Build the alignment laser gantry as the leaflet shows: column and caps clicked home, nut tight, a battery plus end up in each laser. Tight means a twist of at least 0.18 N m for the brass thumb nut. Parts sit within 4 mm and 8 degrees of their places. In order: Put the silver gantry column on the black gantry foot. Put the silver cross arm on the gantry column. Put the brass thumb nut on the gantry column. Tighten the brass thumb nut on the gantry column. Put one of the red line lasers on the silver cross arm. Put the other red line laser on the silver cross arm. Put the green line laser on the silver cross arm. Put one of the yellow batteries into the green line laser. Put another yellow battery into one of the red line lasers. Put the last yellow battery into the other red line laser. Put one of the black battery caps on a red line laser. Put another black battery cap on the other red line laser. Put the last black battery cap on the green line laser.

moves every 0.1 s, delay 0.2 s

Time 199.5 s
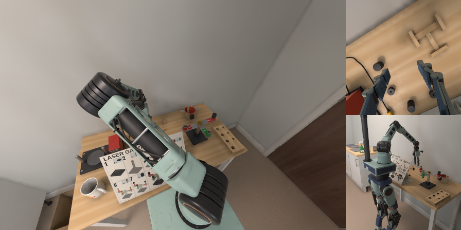C545 R442665389499599511599499513068e454546308

R465520500
R480516500
R491508500
hold
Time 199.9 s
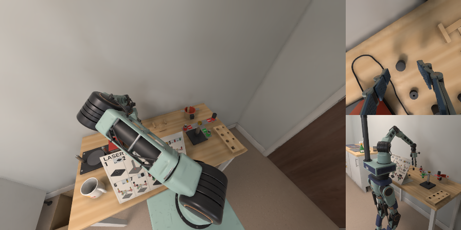C545 R427673388500599511599499513068e449556308

hold
R501500501
R501502501500500501476
R501509500
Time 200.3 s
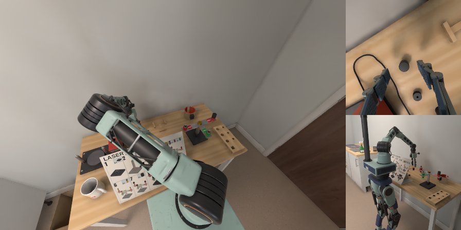C545 R425675388499599512599500514068e448558309

R501517500
R500520500
R500519500
R500516499
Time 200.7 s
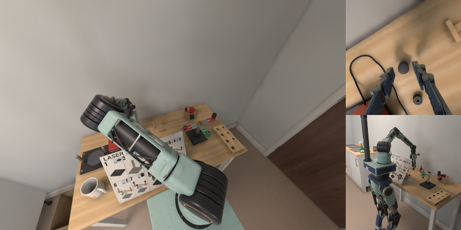C545 R426681388498599512599500514044e448561311

R500514500
R500509500
hold
hold
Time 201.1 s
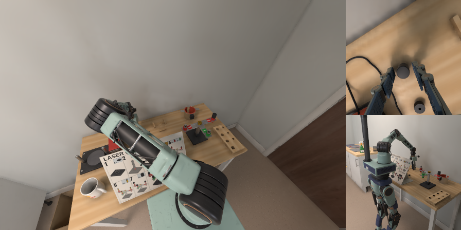C545 R426687388498599512599500514044e448565312

R500499500500500500460
R500500500500500500460
R500500500501500500460
R500500500500500500464
hold
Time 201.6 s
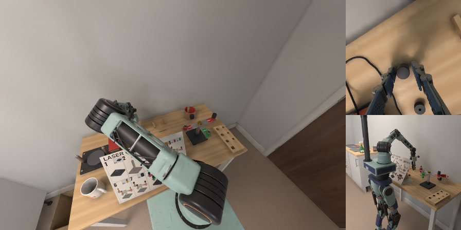C545 R426687388498599512599501513029e448565312

hold
hold
hold
R501489500
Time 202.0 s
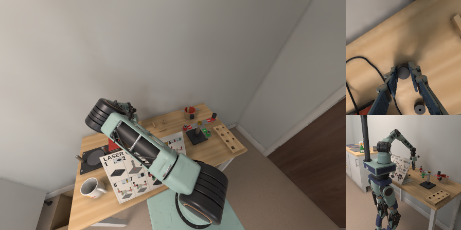C545 R426687388498599512599501514027e448565312

R502477499e500485491
R507467498
R514465497
R525463495
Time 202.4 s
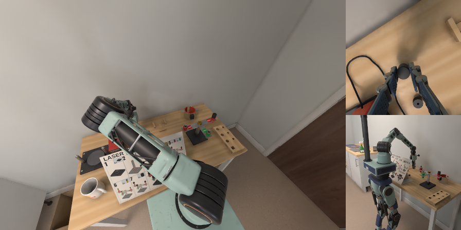C545 R427678388498599512599501514027e448559309

R534463493
R541465491
R547468490
R551471490e521467490
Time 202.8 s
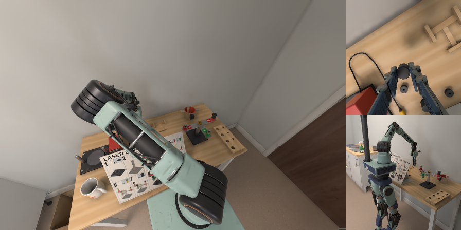C545 R441662385497599512599501514027e455542305

R553473490e522470491
R552476489
R554477489
R555479489
